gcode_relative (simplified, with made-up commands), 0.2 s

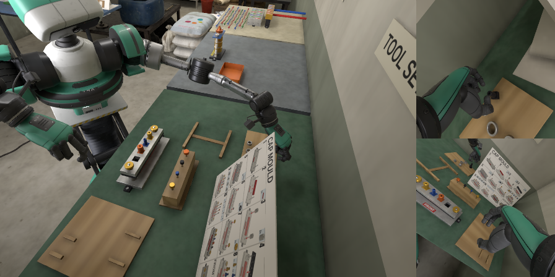R 436 -133 235, 0 1 -100, 71 70 0, 39, tips 14 20 124, 24 74 125, 6 74 125, -10 40 66, -22 39 60. L 680 454 67, 1 0 -100, -97 -25 -1, 15, tips 17 -26 106, 17 -68 107, 6 -43 74, -10 -40 66, -22 -39 59. Base. Camera 968 -104 702, -56 46 -70, 60 80 4

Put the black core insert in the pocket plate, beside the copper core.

T1 G91 G1 X0.0 Y0.0 Z0.0 A0.0 B0.0 C0.0 S38.8
T2 G91 G1 X-1.6 Y1.4 Z-15.4 A0.0 B0.0 C0.0 S14.9
